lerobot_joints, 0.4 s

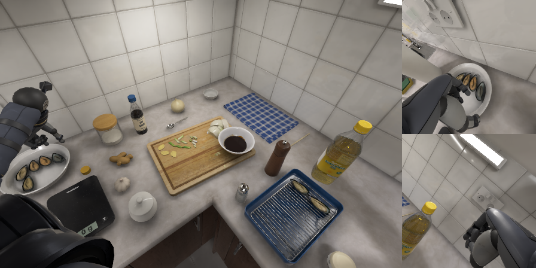R joints 78 70 -73 121 34 -70 69, 586 -328 317, 40 -8 -92, 89 -20 40, 0, tips 21 44 80, 17 48 125, 6 44 74, -10 40 66, -22 39 60. L joints -18 59 37 87 30 -100 96, 312 722 133, 19 -8 -98, 50 -85 17, 29, tips 15 -16 124, 15 -77 126, 6 -43 74, -10 -40 66, -22 -39 59. Torso joints 848. Base. Head 25 46. Camera 123 34 650, 63 29 -72, 42 -91 0
{"right_j1.pos": 77.6, "right_j2.pos": 70.2, "right_j3.pos": -72.7, "right_j4.pos": 120.7, "right_j5.pos": 34.0, "right_j6.pos": -69.6, "right_j7.pos": 69.4, "right_grip.pos": 0, "right_thumb_x.pos": 20.7, "right_thumb_y.pos": 44.1, "right_thumb_z.pos": 80.2, "right_index_x.pos": 17.1, "right_index_y.pos": 48.3, "right_index_z.pos": 124.7, "right_middle_x.pos": 6.2, "right_middle_y.pos": 43.8, "right_middle_z.pos": 74.3, "right_ring_x.pos": -9.8, "right_ring_y.pos": 40.2, "right_ring_z.pos": 66.1, "right_little_x.pos": -21.8, "right_little_y.pos": 39.1, "right_little_z.pos": 60.0, "left_j1.pos": -17.8, "left_j2.pos": 58.7, "left_j3.pos": 37.2, "left_j4.pos": 87.2, "left_j5.pos": 30.2, "left_j6.pos": -99.7, "left_j7.pos": 96.3, "left_grip.pos": 30, "left_thumb_x.pos": 15.0, "left_thumb_y.pos": -16.5, "left_thumb_z.pos": 124.4, "left_index_x.pos": 14.8, "left_index_y.pos": -76.8, "left_index_z.pos": 125.8, "left_middle_x.pos": 6.0, "left_middle_y.pos": -43.4, "left_middle_z.pos": 74.2, "left_ring_x.pos": -9.5, "left_ring_y.pos": -40.5, "left_ring_z.pos": 65.6, "left_little_x.pos": -21.5, "left_little_y.pos": -39.3, "left_little_z.pos": 59.4, "t1.pos": 847.8, "forward.pos": 0.0, "left.pos": 0.0, "turn_left.pos": 0.0, "pan.pos": 25.1, "tilt.pos": 45.9}

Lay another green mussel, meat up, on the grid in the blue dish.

{"right_j1.pos": 77.7, "right_j2.pos": 70.2, "right_j3.pos": -72.7, "right_j4.pos": 120.7, "right_j5.pos": 34.1, "right_j6.pos": -69.6, "right_j7.pos": 69.4, "right_grip.pos": 0, "right_thumb_x.pos": 20.6, "right_thumb_y.pos": 44.2, "right_thumb_z.pos": 80.2, "right_index_x.pos": 16.9, "right_index_y.pos": 47.6, "right_index_z.pos": 124.8, "right_middle_x.pos": 6.0, "right_middle_y.pos": 43.6, "right_middle_z.pos": 74.8, "right_ring_x.pos": -9.5, "right_ring_y.pos": 40.1, "right_ring_z.pos": 66.3, "right_little_x.pos": -22.0, "right_little_y.pos": 38.7, "right_little_z.pos": 60.1, "left_j1.pos": -30.9, "left_j2.pos": 49.1, "left_j3.pos": 47.9, "left_j4.pos": 92.4, "left_j5.pos": 17.7, "left_j6.pos": -96.3, "left_j7.pos": 103.5, "left_grip.pos": 30, "left_thumb_x.pos": 15.4, "left_thumb_y.pos": -16.0, "left_thumb_z.pos": 124.4, "left_index_x.pos": 14.7, "left_index_y.pos": -76.9, "left_index_z.pos": 125.8, "left_middle_x.pos": 6.0, "left_middle_y.pos": -43.7, "left_middle_z.pos": 73.8, "left_ring_x.pos": -9.5, "left_ring_y.pos": -40.5, "left_ring_z.pos": 65.1, "left_little_x.pos": -21.1, "left_little_y.pos": -38.5, "left_little_z.pos": 58.6, "t1.pos": 846.9, "forward.pos": -0.1, "left.pos": 0.0, "turn_left.pos": 0.0, "pan.pos": 25.0, "tilt.pos": 45.9}
